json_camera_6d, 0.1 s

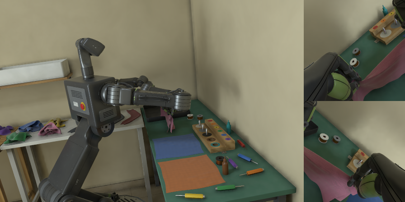R 107 78 1563, 25 91 34, 93 -32 17, 0, tips 11 54 117, 20 41 122, 4 61 123, -12 53 119, -27 50 109. L 86 31 1730, 25 94 24, -97 24 9, 0, tips 14 -41 121, 22 -49 125, 4 -55 121, -11 -42 119, -28 -49 110. Base. Camera 663, -12 -95 -29
{"right": {"position": [0.107, 0.078, 1.563], "rotation": [-0.263, -0.272, 0.926, 0.932, -0.318, 0.172], "gripper": 0.000, "thumb": [0.011, 0.054, 0.117], "index": [0.020, 0.041, 0.122], "middle": [0.004, 0.061, 0.123], "ring": [-0.012, 0.053, 0.119], "little": [-0.027, 0.050, 0.109]}, "left": {"position": [0.086, 0.031, 1.730], "rotation": [-0.027, 0.253, -0.967, -0.967, 0.239, 0.090], "gripper": 0.000, "thumb": [0.014, -0.041, 0.121], "index": [0.022, -0.049, 0.125], "middle": [0.004, -0.055, 0.121], "ring": [-0.011, -0.042, 0.119], "little": [-0.028, -0.049, 0.110]}, "base": [0.000, 0.000, 0.000]}

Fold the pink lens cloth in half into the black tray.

{"right": {"position": [0.107, 0.077, 1.563], "rotation": [-0.263, -0.272, 0.926, 0.933, -0.317, 0.172], "gripper": 0.000, "thumb": [0.019, 0.071, 0.106], "index": [0.018, 0.025, 0.113], "middle": [0.005, 0.056, 0.121], "ring": [-0.012, 0.053, 0.119], "little": [-0.027, 0.050, 0.109]}, "left": {"position": [0.087, 0.030, 1.730], "rotation": [-0.028, 0.254, -0.967, -0.966, 0.241, 0.091], "gripper": 0.000, "thumb": [0.020, -0.071, 0.105], "index": [0.018, -0.025, 0.113], "middle": [0.004, -0.055, 0.121], "ring": [-0.011, -0.042, 0.119], "little": [-0.028, -0.050, 0.110]}, "base": [0.000, 0.000, 0.000]}
